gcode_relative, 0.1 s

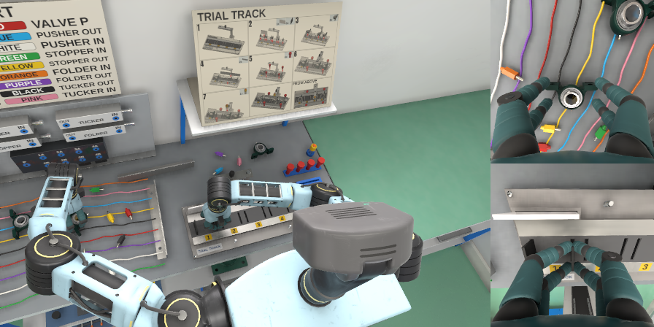R 383 61 48, 0 -3 -100, 1 -100 3, 0, tips 19 -6 130, 19 7 130, -19 7 131, -19 -6 130. L 506 496 55, -8 19 -98, 93 37 0, 64, tips 19 40 131, 19 -40 131, -19 -40 131, -19 40 131. Base. Camera -3 254 1107, 46 -29 -84, -30 -94 15

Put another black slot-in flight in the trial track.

T1 M100 (thumb) 0.0 -3.3 0.1
T1 M100 (index) 0.0 1.2 0.1
T1 M100 (middle) 0.0 2.2 1.1
T1 M100 (ring) 0.0 -3.2 0.1
T2 G91 G1 X0.0 Y0.0 Z0.0 A0.0 B0.0 C0.0 S63.8
